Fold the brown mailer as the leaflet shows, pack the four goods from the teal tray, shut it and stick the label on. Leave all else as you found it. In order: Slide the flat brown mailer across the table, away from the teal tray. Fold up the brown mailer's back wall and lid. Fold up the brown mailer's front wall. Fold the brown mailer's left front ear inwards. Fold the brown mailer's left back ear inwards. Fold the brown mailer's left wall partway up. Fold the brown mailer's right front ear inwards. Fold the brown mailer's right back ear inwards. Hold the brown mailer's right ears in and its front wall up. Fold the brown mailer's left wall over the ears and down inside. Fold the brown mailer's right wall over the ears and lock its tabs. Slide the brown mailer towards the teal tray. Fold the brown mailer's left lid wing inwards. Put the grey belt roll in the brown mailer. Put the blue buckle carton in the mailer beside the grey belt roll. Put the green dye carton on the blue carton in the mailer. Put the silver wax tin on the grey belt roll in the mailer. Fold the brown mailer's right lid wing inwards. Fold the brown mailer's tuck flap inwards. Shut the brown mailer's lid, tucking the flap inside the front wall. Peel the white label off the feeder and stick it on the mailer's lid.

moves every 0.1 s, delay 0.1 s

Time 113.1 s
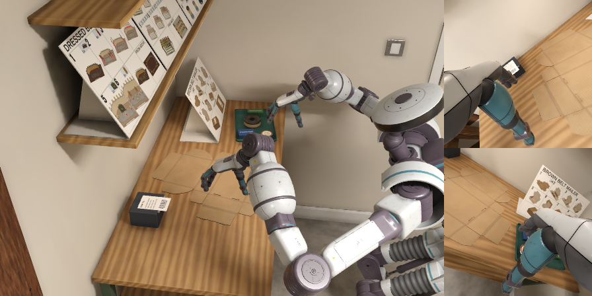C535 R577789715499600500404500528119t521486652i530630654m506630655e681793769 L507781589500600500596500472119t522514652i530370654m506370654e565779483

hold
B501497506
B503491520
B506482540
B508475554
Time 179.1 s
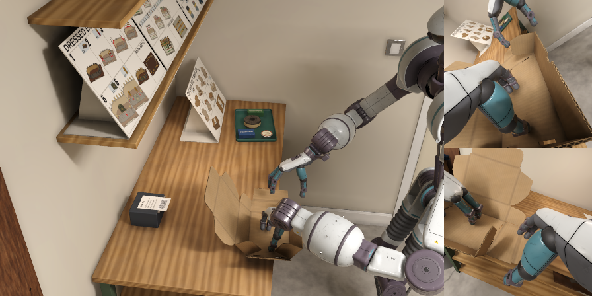C535 R566813626492594468401496512100t522498653i530618654m506618654e664786732 L546822568479598501508503400083t520495653i529391655m506391654e646766474

R456498516496502491500e471488499
R453499508497504492500e467492490
R451499505497504492500
R451499503497504493500
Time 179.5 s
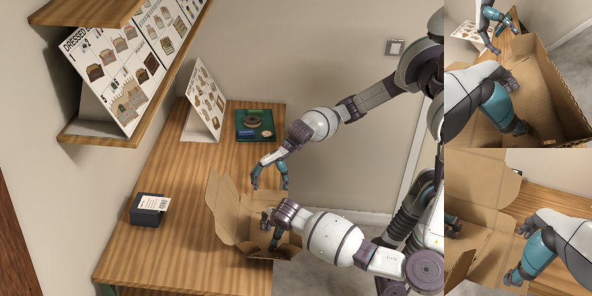C535 R550812630502593463402508516100t522498653i530618654m506618654e655783731 L546822568479598501508503400083t520495653i529391655m506391654e645766474

R456502500497504494500
R466508491495504496500
R480514481494503498500
R496516473494502501500
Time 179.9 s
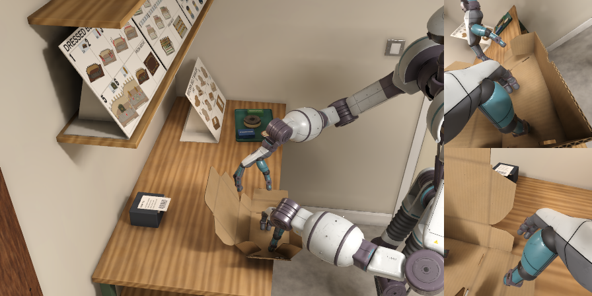C535 R535813628508590457403517519100t522498653i530618654m506618654e643782723 L546822568479598501508503400083t520495653i530391655m506391654e645766474

R511511472496499503500
R523499479501496505500e510505501
R529489488507492506500
R530487492510490507500
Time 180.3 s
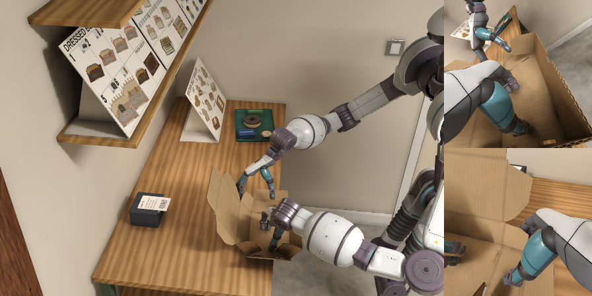C535 R540815619505589455402513516100t522498653i530619654m506618654e645786718 L546822568479598501508503400083t520495653i530391655m506391654e645766474

R528491491510487506500
R521494491509486505500i500499500
R514495491508484504500i500498501
R510498491506482503500i500497501
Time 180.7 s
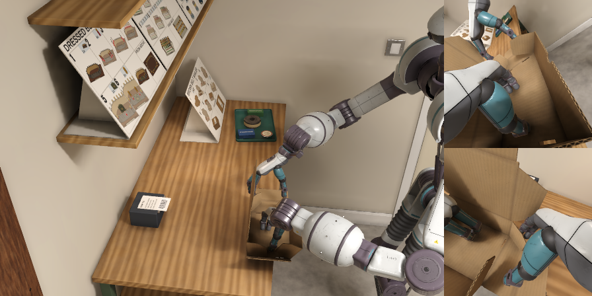C535 R550811616503595469400503500101t522498653i529620654m506618654e646784722 L546822568479598501508503400083t520495653i530391655m506391654e645766474

R506498491504481502500i501497501
R501501490503481501500
R495501487503481502500i501497500
R492503484504480502500i501498500
